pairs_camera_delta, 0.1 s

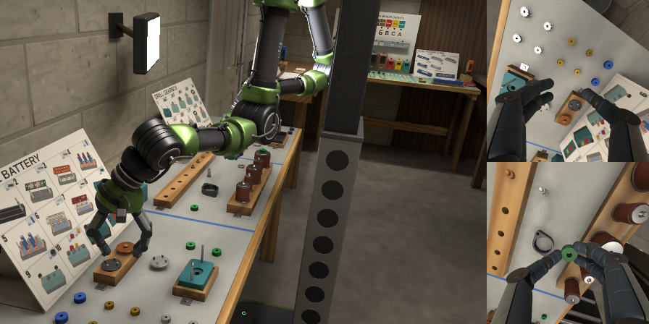R -44 -26 1495, -8 93 36, 95 -4 32, 15, tips 0 -16 145, 12 16 146, -12 15 146. L -246 175 869, -8 93 36, -98 0 -20, 43, tips 0 30 145, 12 -29 146, -12 -29 147. Base. Camera 648, 8 -93 -36

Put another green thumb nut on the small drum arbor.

R: position x=+2 y=-1 z=+1 rotation rx=-0.1 ry=-0.1 rz=+0.1 grip=-15 thumb thumb_x=+0 thumb_y=+14 thumb_z=-5 index index_x=+0 index_y=-12 index_z=-4 middle middle_x=+0 middle_y=-12 middle_z=-5 | L: position x=+2 y=-2 z=+1 rotation rx=-0.2 ry=-0.1 rz=+0.2 grip=+1 index index_x=+0 index_y=+0 index_z=+0 middle middle_x=+0 middle_y=+1 middle_z=+0 | base forward=-34 left=-42 turn_left=+0.1
